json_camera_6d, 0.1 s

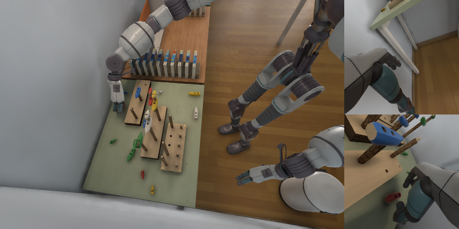R -316 -41 985, -30 58 76, 23 82 -53, 28, tips 24 24 133, 25 92 135, 9 54 93. L 421 324 897, 8 46 89, 96 -28 6, 119, tips 21 14 152, 30 -130 154, 6 -130 154. Base. Camera 1627, -8 -46 -89
{"right": {"position": [-0.316, -0.041, 0.985], "rotation": [0.926, -0.021, 0.378, 0.234, 0.817, -0.527], "gripper": 0.028, "thumb": [0.024, 0.024, 0.133], "index": [0.025, 0.092, 0.135], "middle": [0.009, 0.054, 0.093]}, "left": {"position": [0.421, 0.324, 0.897], "rotation": [-0.273, -0.845, 0.460, 0.959, -0.277, 0.059], "gripper": 0.119, "thumb": [0.021, 0.014, 0.152], "index": [0.030, -0.130, 0.154], "middle": [0.006, -0.130, 0.154]}, "base": [0.000, 0.000, 0.000]}

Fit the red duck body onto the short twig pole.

{"right": {"position": [-0.317, -0.040, 0.988], "rotation": [0.922, -0.026, 0.386, 0.240, 0.820, -0.520], "gripper": 0.029, "thumb": [0.024, 0.024, 0.134], "index": [0.025, 0.092, 0.135], "middle": [0.009, 0.054, 0.093]}, "left": {"position": [0.422, 0.324, 0.897], "rotation": [-0.273, -0.845, 0.459, 0.959, -0.277, 0.061], "gripper": 0.119, "thumb": [0.021, 0.013, 0.152], "index": [0.030, -0.130, 0.154], "middle": [0.006, -0.130, 0.154]}, "base": [0.000, 0.000, 0.000]}
